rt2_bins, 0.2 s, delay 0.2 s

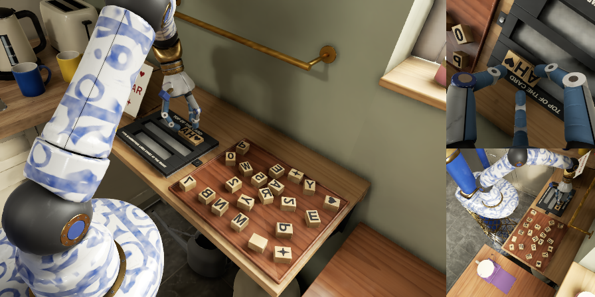R 497 212 67, 1 -33 -94, -1 94 -33, 47, tips 0 -31 146, 27 15 147, -27 16 147. Base. Camera 20 -359 605, 57 51 -65, 69 -72 4

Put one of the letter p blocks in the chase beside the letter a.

0 121 91 130 130 128 108 169 128 128 128 128 128 128 128 128 128 128 128 128
